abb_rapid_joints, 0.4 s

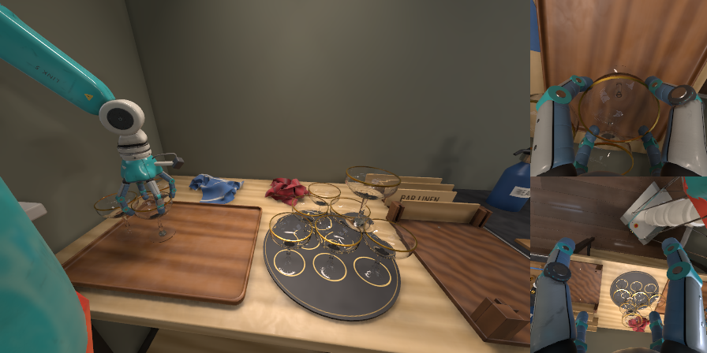R joints 96 58 -56 123 116 -101 0, 318 -161 439, 0 0 -100, 0 100 0, 126, tips 0 -73 123, 72 0 123, 0 72 123, -72 0 123. L joints 20 109 -65 118 -94 42 -65, 238 545 122, 1 1 -100, 5 -100 -1, 84, tips 0 50 124, 49 0 124, 0 -47 124, -48 0 123. Torso joints 572. Head 42 25. Camera 145 62 379, 67 61 -42, 67 -74 0
T_ROB_R: MoveAbsJ [95.7,58.0,-56.0,122.7,116.2,-101.2,0.0], vmax, fine, tool0;
T_ROB_R: g_MoveTo 126.1;
T_ROB_R: Set_thumb [0.0,-72.6,123.2];
T_ROB_R: Set_index [72.4,0.0,123.3];
T_ROB_R: Set_middle [0.0,72.4,123.3];
T_ROB_R: Set_ring [-72.4,0.0,123.3];
T_ROB_L: MoveAbsJ [19.9,108.5,-64.8,117.8,-93.6,41.9,-65.4], vmax, fine, tool0;
T_ROB_L: g_MoveTo 84.1;
T_ROB_L: Set_thumb [0.0,50.1,123.7];
T_ROB_L: Set_index [48.7,0.0,123.6];
T_ROB_L: Set_middle [0.0,-47.4,123.5];
T_ROB_L: Set_ring [-48.3,0.0,123.4];
Set_torso [571.9];
Set_head [41.9,25.0];

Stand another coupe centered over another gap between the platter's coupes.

T_ROB_R: MoveAbsJ [95.7,58.0,-56.0,122.6,116.1,-101.2,-0.1], vmax, fine, tool0;
T_ROB_R: Set_ring [-72.3,0.0,123.3];
T_ROB_L: MoveAbsJ [24.6,110.7,-59.7,122.0,-89.7,50.1,-62.0], vmax, fine, tool0;
T_ROB_L: g_MoveTo 69.4;
T_ROB_L: Set_thumb [0.0,44.0,123.7];
T_ROB_L: Set_index [34.7,0.0,122.7];
T_ROB_L: Set_middle [0.0,-35.4,122.6];
T_ROB_L: Set_ring [-34.5,0.0,122.4];
